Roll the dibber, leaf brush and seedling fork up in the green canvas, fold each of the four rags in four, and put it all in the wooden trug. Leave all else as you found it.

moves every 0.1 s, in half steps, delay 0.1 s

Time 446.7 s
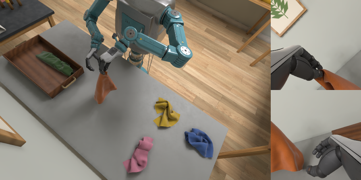C561 R456712404548550428417500444036t515521624i521572625m504572625e431701521 L477655360473590466557543570000t514463625i522450626m504450626e575638379

L506448521498470501500
L507444522497466502500
L507442522497464502500e447452512
L507442522497466502500
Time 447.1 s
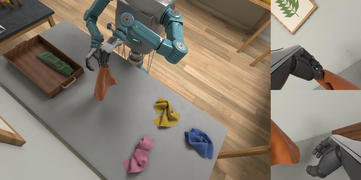C561 R456712404548550428417500444036t515521624i521572625m504572625e431701521 L479644364480589460539545580000t514463625i522450626m503450626e567632380

L507446522497468500500
L506454518497472500500e460454520
L504462515498476501500e468450521
L502478509e485466514
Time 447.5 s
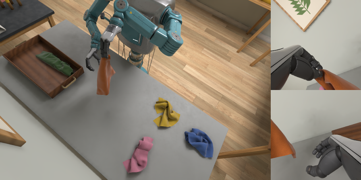C561 R456712404548550428417500444036t515521624i521572625m504572625e431701521 L480634367488588455521547586000t514463625i522450626m503450626e557623383

L501490504500496500500
hold
hold
hold
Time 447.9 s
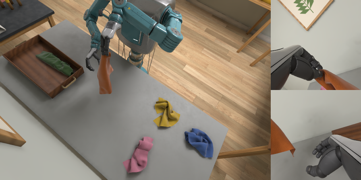C561 R456712404548550428417500444036t515521624i521572625m504572625e431701521 L480632368490588454517547587000t514463625i522450626m503450626e555618385

hold
hold
hold
hold
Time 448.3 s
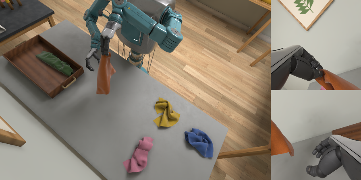C561 R456712404548550428417500444036t515521624i521572625m504572625e431701521 L480632368490588454517547587000t514463625i522450626m503450626e555618385

hold
hold
hold
hold
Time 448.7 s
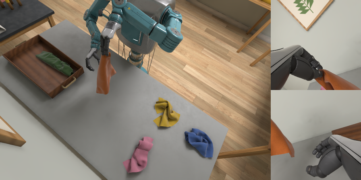C561 R456712404548550428417500444036t515521624i521572625m504572625e431701521 L480632368490588454517547587000t514463625i522450626m503450626e555618385

L499500498500506500500
L499498498500514500500e520494497
L500498497500518500500e530488497
L500498497500520500500
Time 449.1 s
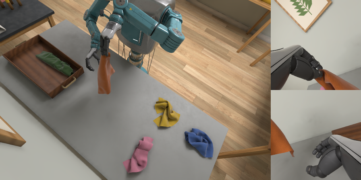C561 R456712404548550428417500444036t515521624i521572625m504572625e431701521 L480632368487588455522547585000t514463625i522450626m503450626e557618384

L499498496500522500500
L498498497500524500500
L496498495500524500500
L496496495500526500500
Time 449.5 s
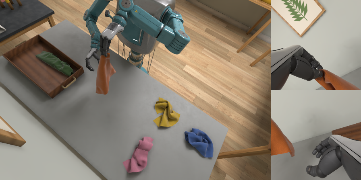C561 R456712404548550428417500444036t515521624i521572625m504572625e431701521 L479631367481588457536547581000t514463625i522450626m503450626e564618383

L496496495500528500500
L499498496500530500500
L498498494500530500500
L498496494501530502500
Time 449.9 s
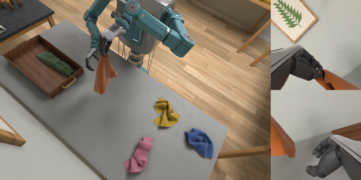C561 R456712404548550428417500444036t515521624i521572625m504572625e431701521 L479631367473588462552547572000t514463625i522450626m503450626e571621382

L497496492501532502500
L497496492500534500500
L497496492500534500500
L495498494500534500500
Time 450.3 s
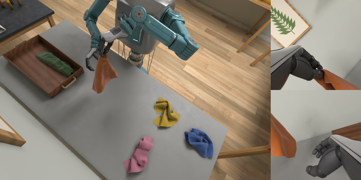C561 R456712404548550428417500444036t515521624i521572625m504572625e431701521 L477630365465588469567547558000t514463625i522450626m503450626e578625381

L495498494500534500500
L495496494500534500500
L497496492500534500500
L497496492501534502500
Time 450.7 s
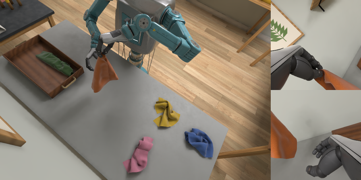C561 R456712404548550428417500444036t515521624i521572625m504572625e431701521 L476629364459589479579547540000t514463625i522450626m503450625e582628380

L495498494501534502500
L494496492500534500500
L494496492500532500500
L495496494500532500500
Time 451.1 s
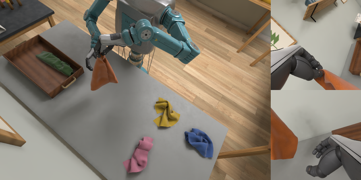C561 R456712404548550428417500444036t515521624i521572625m504572625e431701521 L475629363454588490586547520000t514463625i522450626m504450625e582631380

L495498494500530500500
L495498494498530501500
L496498495498528501500e473504498
L496498495500528500500
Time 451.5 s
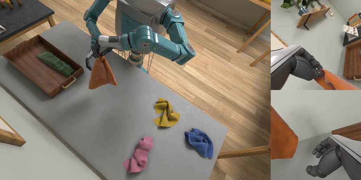C561 R456712404548550428417500444036t515521624i521572625m504572625e431701521 L474628362453588500588547501000t514463625i522450626m504450625e577633379

L496496495500526500500
L494498495500524500500
L494498495499522498500
L496498495499520498500
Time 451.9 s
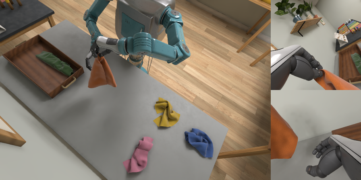C561 R456712404548550428417500444036t515521624i521572625m504572625e431701521 L473628362453588509587547484000t514463625i522450626m504450625e571634379

L498496497500518500500
L498498497500516500500
L498498497499510498500
hold
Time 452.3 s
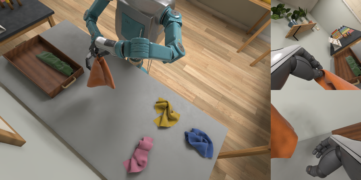C561 R456712404548550428417500444036t515521624i521572625m504572625e431701521 L473627361455588514584547473000t514463625i522450626m504450625e564632380

L500500500500500500500
hold
hold
hold
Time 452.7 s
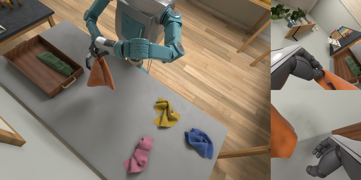C561 R456712404548550428417500444036t515521624i521572625m504572625e431701521 L473627361455588514584547473000t514463625i522450626m504450625e563632380

hold
hold
hold
hold
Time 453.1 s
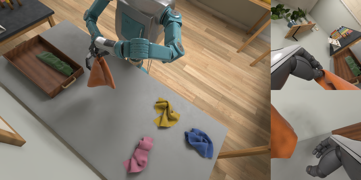C561 R456712404548550428417500444036t515521624i521572625m504572625e431701521 L473627361455588514584547473000t514463625i522450626m504450625e563632380

hold
hold
R498502494502496499500t500498500i500502500m500502500
R494504489502490499500t500496500i500504500m500504500
R492506483500484500500
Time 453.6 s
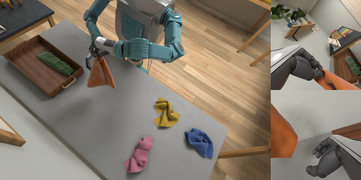C561 R456712404549550429418500443037t515521624i521573625m504572625e430701520 L473627361455588514584547473000t514463625i522450626m504450625e563632380

R491508482500482500500
R492508479500480500500
R492506476500478500500
R494508472500478500500
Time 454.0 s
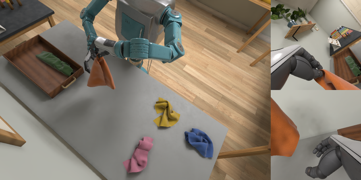C561 R455714400558550435425500434044t515517624i521576625m504576625e425696517 L473627361455588514584547473000t514463625i522450626m504450625e563632380

R497508470499476498500e463450460
R498508467499474498500
R498506467500474500500
R501506464500474500500
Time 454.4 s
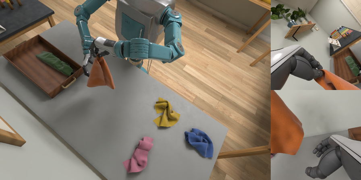C561 R455716394568549446438500422044t515517624i521576625m504576625e418686509 L473627361455588514584547473000t514463625i522450626m504450625e563632380

R502506463502476499500
R500506463498482494500
R498508464494486489500
R504508465492490483500
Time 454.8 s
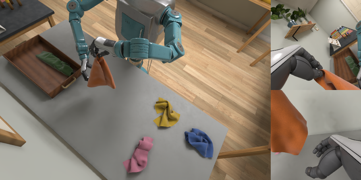C561 R456717387577548458452500412044t515517624i521576625m504576625e414668493 L473627361455588514584547473000t514463625i522450626m504450625e563632380

R509508466492490483500
R513510468492492483500
R513506468494492485500
R514506472495494486500
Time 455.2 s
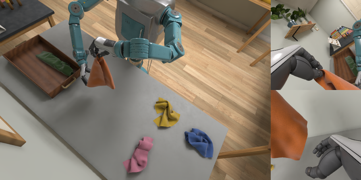C561 R457718380585535461458500409044t515517624i521576625m504576625e421663479 L473627361455588514584547473000t514463625i522450626m504450625e563632380

R512504476494496489500
R508504487
R504502495
R500500500500500500500
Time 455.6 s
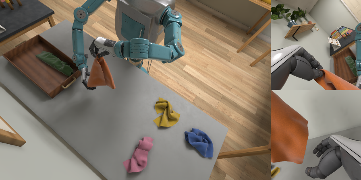C561 R460718375589528463462500408044t515517624i521576625m504576625e428666473 L473627361455588514584547473000t514463625i522450626m504450625e563632380

hold
hold
hold
R509496498
R519492496
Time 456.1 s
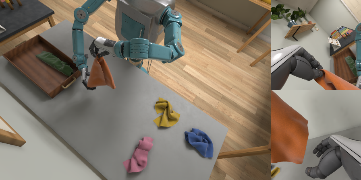C561 R460718375589528463462500408044t515517624i521576625m504576625e428666473 L473627361455588514584547473000t514463625i522450626m504450625e563632380

R527488492
R531486494
R532486493
R530486493
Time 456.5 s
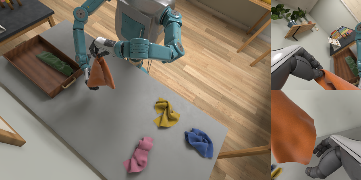C561 R466716374589528463462500408044t515517624i521576625m504576625e428666473 L473627361455588514584547473000t514463625i522450626m504450625e563632380

R527486492
R522488493
R515494496
hold
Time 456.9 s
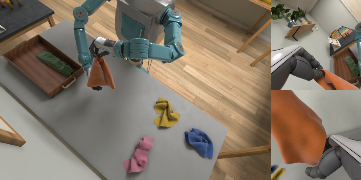C561 R471713373589528463462500408044t515517624i521576625m504576625e428665473 L473627361455588514584547473000t514463625i522450626m504450625e563632380

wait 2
Rt500505500i500495500m500495500
hold
Ri500495500
Rt500504500i500495500m500495500
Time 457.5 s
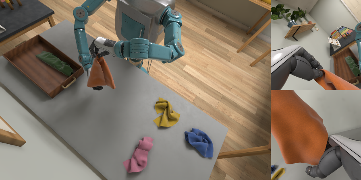C561 R471713373589528463462500408038t515520624i521573625m504573625e428665473 L473627361455588514584547473000t514463625i522450626m504450625e563632380

Ri500495500m500495500
Rt500503500i500495500
Rt500503500i500495500m500495500
Rt500503500i500495500m500495500
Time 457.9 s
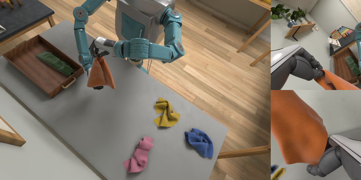C561 R471713373589528463462500408029t515524624i521567625m504567625e428665473 L473627361455588514584547473000t514463625i522450626m504450625e563632380

Rt500503500i500495500
Rt500503500i500495500m500495500
Rt500504500i500495500m500495500
Ri500495500m500495500
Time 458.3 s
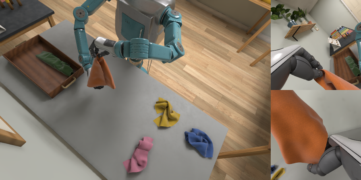C561 R471713373589528463462500408020t516527624i521562625m504562625e428665473 L473627361455588514584547473000t514463625i522450626m504450625e563632380

Rt499504500i500495500m500495500
Rt499504500i500494500m500495500
Rt500504500i500494500m500495500
Rt500504500i500495500m500495500
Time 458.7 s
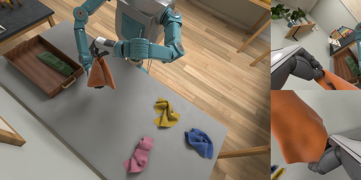C561 R471713373589528463462500408010t515531624i521556626m504556625e428665473 L473627361455588514584547473000t514463625i522450626m504450625e563632380

Rt500504500m500496500
Rt500504500
Rt500504500i500497499m500496500
Rt500505500i500496499m500496500
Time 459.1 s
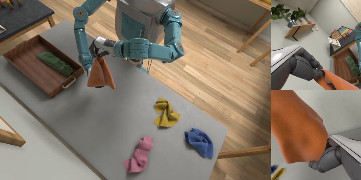C561 R471713373589528463462500408000t515536624i521551626m504551625e428665473 L473627361455588514584547473000t514463625i522450626m504450625e563632380

Rt500505500
Rt500506500
Rt500503499
Rt501509497i499493497m501496498
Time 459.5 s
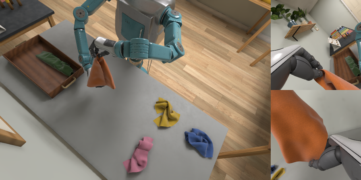C561 R471713373589528463462500408000t515537625i522550626m504548626e428665473 L473627361455588514584547473000t514463625i522450626m504450625e563632380

Rt501514495i498490496m501495497
Rt502517494i498489495m501494497
hold
hold
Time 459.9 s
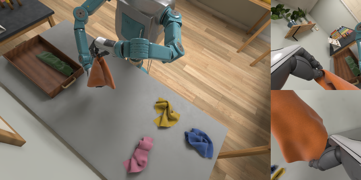C561 R471713373589528463462500408000t515537625i521548625m504547625e428665473 L473627361455588514584547473000t514463625i522450626m504450625e563632380

hold
hold
hold
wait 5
R494494509501506502500 L505504496500498500500
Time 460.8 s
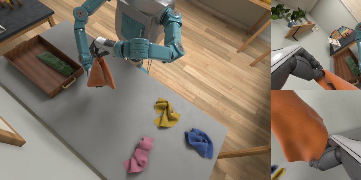C561 R471713373589528463462500408000t514538625i521548625m504546625e428665473 L473627361455588514584547473000t514463625i522450626m504450625e563632380

R487486520504510505500 L511508492500494500500
R483482528503512508500 L517510490499492498500
R487480530504512509500 L519510488499492498500
R487478530504514509500 L519512488500492497500
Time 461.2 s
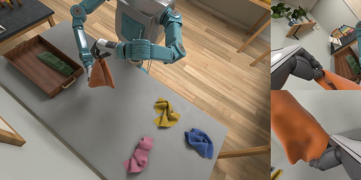C561 R469711376586531459456501410000t514538625i521548625m504546625e422667479 L475628360455589512585546476000t514463625i522450626m504450625e566633380

R486476531504514509500e503592580 L519514486500490497500e530504497
R478474531506516511500e515586571 L519516486500490497500e532504499
R476470531506520511500e517562557 L524518485499490498500
R476468528506522511500e515544544 L522520483499490498500
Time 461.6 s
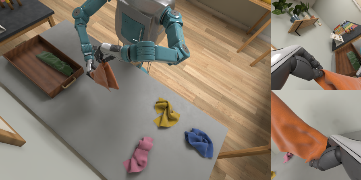C561 R466707382579539452448501415000t514538625i521548625m504546625e421683495 L479631357456589509587545482000t514463625i522450626m504450625e571634379

R478466527504522512500 L522522483500488497500
R480466527507520512500 L524524485500488497500
R482464526507522512500m500496498 L524526485500486497500
R484460522508522514500 L524528482499486498500
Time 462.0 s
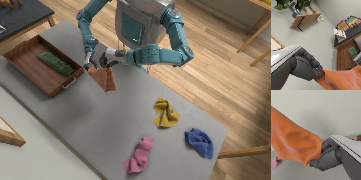C561 R460700388566548442435499424000t515538625i521548625m504546625e423690503 L484636353457590506589543489000t514463625i522450626m504450625e578637379

R486460518506522515500 L524528482499486498500
R485458514508518517500 L524532482503486498500
R487456512510516520500 L525532484506484495500
R487452510511512524500 L527536482509484496500
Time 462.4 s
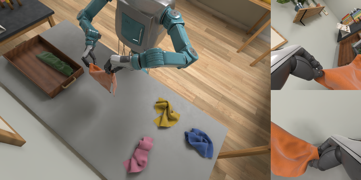C561 R456692391551557436424495435000t515538625i521548625m504545625e424690503 L489642350458591502591542498000t514463625i522450626m504450625e585640380

R488452507512510526500 L528538481509484496500
R485450504512508526500e484454459 L530542480509482496500
R486448501515508526500 L528544481509482496500
R484448499515508526500 L528546484511484494500
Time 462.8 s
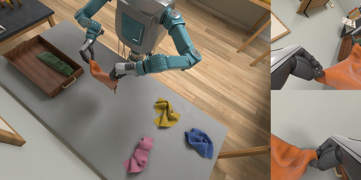C561 R453683393535570437421486440000t515538625i521548625m504545625e421683496 L495650346461592502591539512000t514463625i522450626m504450625e591642381

R488448497512508526500 L528548487511484494500
R489448496512508526500 L523548490508482494500
R491446494512508526500 L520548493509482496500
R494448492512508526500e499434456 L515546496509484496500e520502507
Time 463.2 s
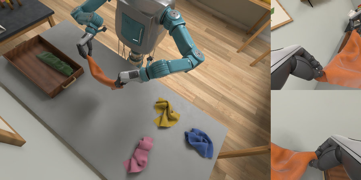C561 R449672393517580443421476443000t515538625i521548625m504545625e421674486 L500660343464593504590534526000t514463625i522450626m504450625e597645383

R496450491512506526500e498432461 L508546501512484496500
R499450488511500524500e503440468 L504544502513482498500
R503452488510494523500 L502546506514484499500
R508454484508492524500 L500544507516484501500
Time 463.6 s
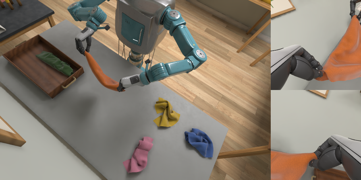C561 R448662391500586449425466444000t514538625i521548625m504545625e421661478 L502670343465593508587529540000t514463625i522450626m504450625e601646384

R510456483508494524500 L500546510516484501500
R513458480508494521500 L498542511514484499500
R516458481507494520500 L495542514513486500500
R517460480507494520500 L494538515513488500500
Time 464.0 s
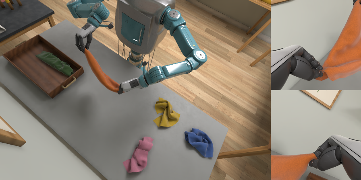C561 R449653388488588454434458438000t514538625i521548625m504545625e424652472 L502679345464592514582524552000t514463625i522450626m504450625e602649385

R519462478506494518500 L494538515513488500500
R517466480506494518500 L492536513513488500500
R516468481505494516500 L494534515510488500500
R516470481504496515500 L492530516510490500500
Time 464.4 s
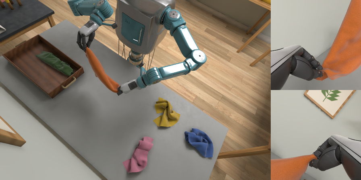C561 R452645384477588458442453433000t514538625i521548625m504545625e429644467 L501687348462590519576519562000t514463625i522450626m504450625e603651385

R514472482504496512500 L492526513508490501500
R509484488503498508500 L494518509
R505494496
Re497492502
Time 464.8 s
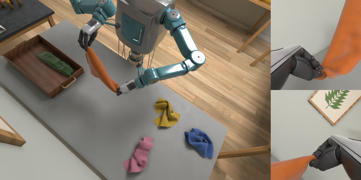C561 R455639380471587460448450430000t514538625i521548625m504545625e433639464 L499692351460589521572516567000t514463625i522450626m504450625e603653386

hold
hold
hold
hold
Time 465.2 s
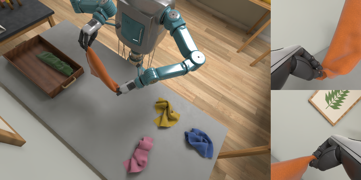C561 R455639380471587460448450430000t514538625i521548625m504545625e432637464 L499692351460589521572516567000t514463625i522450626m504450625e603653386

R505498496 L490516507504498502500
R510494493 L482532513508494504500
R513492490 L476544518512492506500
R514492489 L476544518513492508500
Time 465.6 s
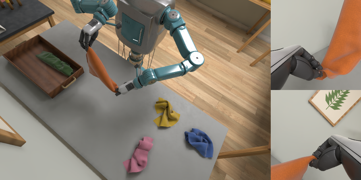C561 R456639380471587460448450430000t514538625i521548625m504545625e433637464 L497696353458588524570515570000t514463625i522450626m504450625e602654385

R514492489 L476540518513490508500e486516498
R511492492 L479534516513490508500t503483494
R509494496 L486524511510492507500t502491496i498504498m501498499
R506494495 L492516506508494504500t502505499i499487502m500486501
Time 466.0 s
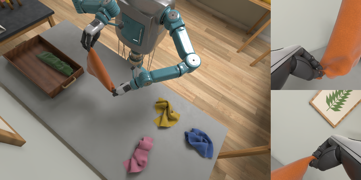C561 R459637378471587460448450430000t514538625i521548625m504545625e436636462 L492704357451583529565512575000t514463625i522450626m504450625e599658385

L495506504t501515499i500479500m500481500
R503496498 L498504504t501517500i500479500m500484499
L499502506t500513500m500488499
R504496499 L501502504
